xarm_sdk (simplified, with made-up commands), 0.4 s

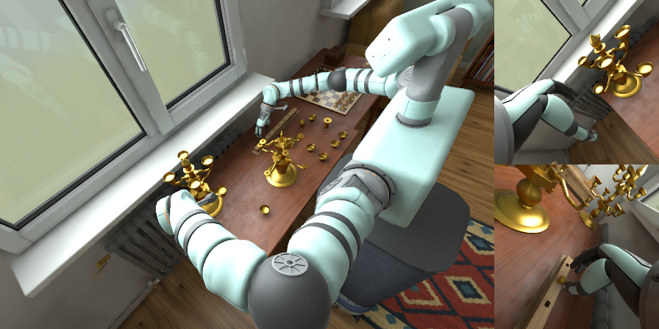R 582 -96 77, -2 -1 -100, 7 100 -1, 26, tips 13 20 104, 20 59 105, 5 58 105. L 415 475 314, 0 -1 -100, -100 0 0, 70, tips 12 2 105, 20 -80 105, 5 -80 105. Base. Camera 37 536 909, 46 -41 -79, -76 -64 -11
right.set_servo_cartesian([581.6, -96.3, 76.7, -179.4, -1.1, 175.9])
right.set_gripper_position(272)
right.move_thumb(12.7, 20.1, 104.4)
right.move_index(20.3, 58.7, 105.0)
right.move_middle(5.4, 58.3, 105.4)
left.set_servo_cartesian([414.7, 475.2, 313.5, 179.7, -0.3, -90.2])
left.set_gripper_position(739)
left.move_thumb(12.5, 2.2, 104.5)
left.move_index(19.6, -80.5, 105.2)
left.move_middle(5.5, -80.5, 105.5)
base.move(0.0, 0.0, 0.0)

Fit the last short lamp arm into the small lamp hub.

right.set_servo_cartesian([585.1, -97.1, 71.5, -179.0, -0.7, 174.8])
right.move_thumb(12.3, 19.5, 104.5)
left.set_servo_cartesian([414.5, 475.0, 313.6, 179.7, -0.3, -90.2])
left.set_gripper_position(744)
left.move_thumb(12.6, 3.0, 104.5)
left.move_index(19.6, -80.7, 105.1)
left.move_middle(5.4, -80.7, 105.4)
base.move(0.1, 0.0, 0.0)
